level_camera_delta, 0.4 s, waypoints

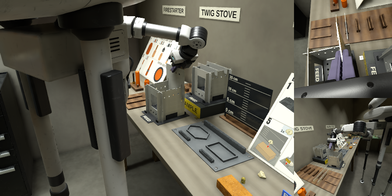R 111 310 1044, -32 71 63, 89 0 46, 2. Base. Camera 520, -2 39 92, 100 4 0

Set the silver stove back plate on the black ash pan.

R500541499500500500498
